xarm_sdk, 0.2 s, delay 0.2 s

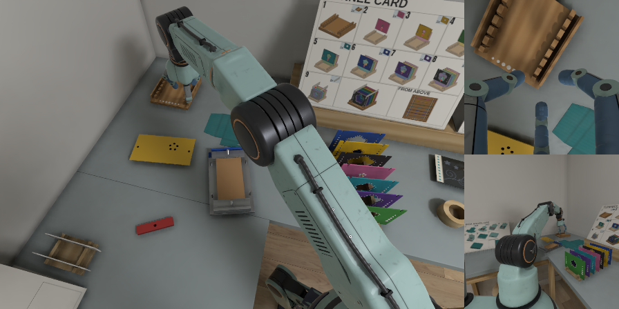R 677 -279 82, 26 -18 -95, -89 -41 -17, 49, tips 0 -32 147, 28 16 146, -28 16 146. Base. Camera 182 130 638, 33 -44 -83, -80 -61 0
arm.set_servo_cartesian([676.7, -278.7, 81.8, -170.1, -15.3, -67.8])
arm.set_gripper_position(293)
arm.move_thumb(0.0, -32.4, 146.8)
arm.move_index(28.3, 16.2, 146.5)
arm.move_middle(-28.3, 16.1, 146.5)
base.move(0.0, 0.0, 0.0)

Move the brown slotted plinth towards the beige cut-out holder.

arm.set_servo_cartesian([676.0, -278.1, 82.7, -170.0, -15.4, -67.8])
arm.set_gripper_position(294)
arm.move_thumb(0.0, -32.0, 146.6)
arm.move_index(28.5, 15.8, 146.9)
arm.move_middle(-28.4, 15.9, 146.9)
base.move(15.8, -12.7, 1.1)
